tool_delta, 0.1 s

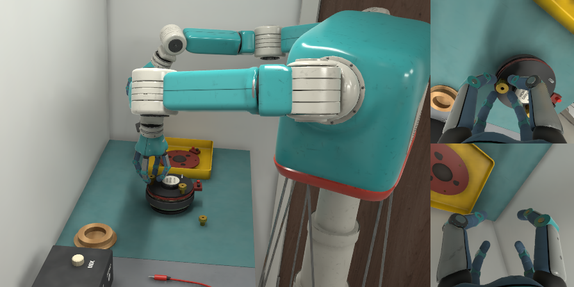R -181 589 1480, -41 91 8, -88 -42 23, 70, tips 0 -41 123, 42 0 123, 0 42 123, -41 0 123. L -125 711 1239, 0 100 0, 30 0 96, 30, tips 0 22 123, 22 0 124, 0 -21 123, -21 0 123. Base. Camera 801, 3 44 90, 100 -7 0

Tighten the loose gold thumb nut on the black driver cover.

R500500500500500500499t500500500i500500500m500500500r500500500 L500501500500500444501t500500500i500500500m500499500r500500500 B500500500
